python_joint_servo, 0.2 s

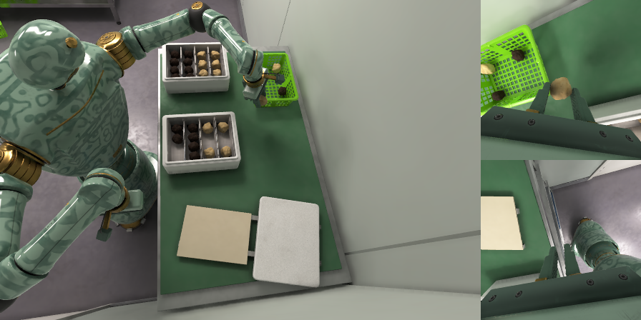R joints 121 51 -82 122 -115 127 88, 427 -206 159, 0 0 -100, -87 -50 -1, 14. L joints 123 49 -97 87 121 -114 71, 621 346 147, 25 20 -95, -3 -98 -22, 40. Torso joints 206. Base. Camera 720 -266 921, -8 41 -91, 92 38 9
right.servo_j([2.114, 0.891, -1.434, 2.121, -2.011, 2.216, 1.537])
right.gripper.move(0.014)
left.servo_j([2.144, 0.848, -1.691, 1.514, 2.112, -1.992, 1.237])
left.gripper.move(0.040)
torso.move(0.206)
base.move(0.000, 0.000, 0.000)

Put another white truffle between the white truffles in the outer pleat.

right.servo_j([2.111, 0.892, -1.435, 2.121, -2.012, 2.213, 1.537])
left.servo_j([2.220, 0.743, -1.786, 1.593, 2.230, -2.042, 1.602])
left.gripper.move(0.039)
